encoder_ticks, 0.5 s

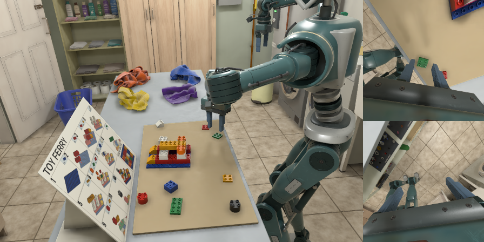R joints -12 118 19 122 -64 80 -142, 346 -333 249, 0 0 -100, 0 -100 0, 110. L joints 89 67 -108 129 -102 76 -32, 335 254 65, 0 0 -100, 99 -10 0, 44. Torso joints 431. Base. Camera -108 1189 644, 48 -74 -47, -85 -52 -5
1910,3387,2268,3439,1319,2962,429,110,3066,2809,822,3517,890,2913,1682,44,431,0,0,2048

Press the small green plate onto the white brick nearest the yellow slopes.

1910,3387,2268,3439,1318,2961,429,110,3043,2775,817,3516,867,2896,1694,44,431,0,0,2048
